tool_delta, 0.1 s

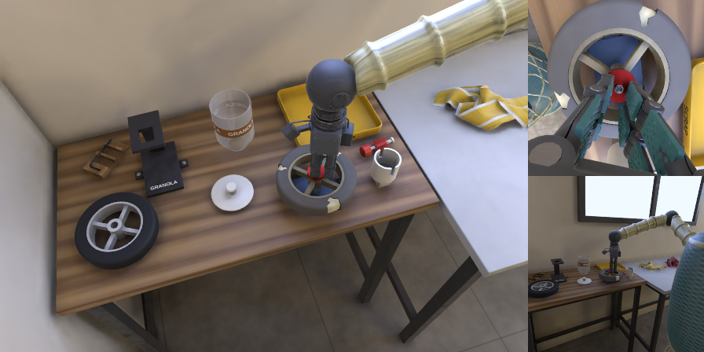R 87 712 509, 0 100 -1, 20 1 98, 18. Camera 1612, -5 82 56, 100 6 0

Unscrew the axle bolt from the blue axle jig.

R501495500500500551500
